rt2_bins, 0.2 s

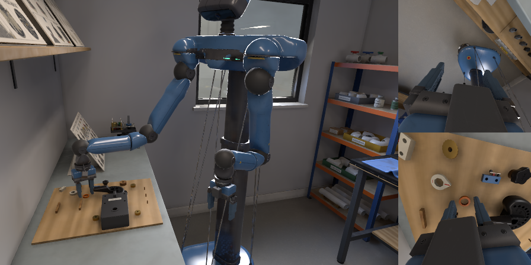R 587 -338 891, 0 0 -100, -99 16 0, 43. L 300 234 940, 0 0 -100, 0 -100 0, 94. Base. Camera 1028 761 1541, -71 -64 -30, -68 73 4

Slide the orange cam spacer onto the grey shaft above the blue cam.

0 127 128 122 127 128 128 247 128 128 128 128 128 128 0 128 128 128
